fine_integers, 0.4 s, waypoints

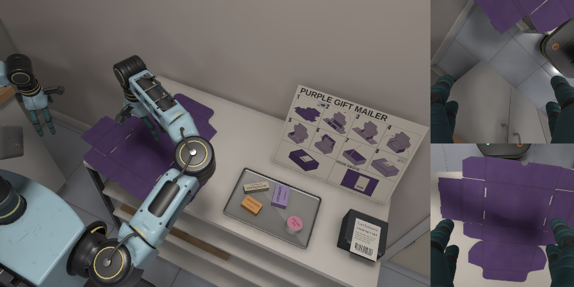R 474 -13 225, 0 0 -100, 0 100 0, 112, tips 19 -66 131, 19 66 131, -19 66 131, -19 -66 131. L 397 333 170, 6 11 -99, -73 -68 -12, 112, tips 19 66 131, 19 -66 131, -19 -66 131, -19 66 131. Base. Camera -44 -490 1029, 56 24 -80, 44 -90 3
47424,-1326,22494,4,-31398,36,11170,1856,-6585,13116,1857,6568,13122,-1857,6568,13122,-1857,-6569,13122,39659,33277,17016,-27715,12004,-207,11170,1857,6606,13106,1857,-6609,13104,-1857,-6609,13104,-1857,6607,13105,0,0,0

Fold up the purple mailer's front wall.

47415,-1337,22500,4,-31402,14,11170,1856,-6583,13116,1857,6567,13123,-1857,6567,13123,-1857,-6567,13123,40965,30247,14894,-17090,23401,596,11170,1857,6606,13106,1857,-6609,13104,-1857,-6609,13104,-1857,6607,13105,-10,-25,-1
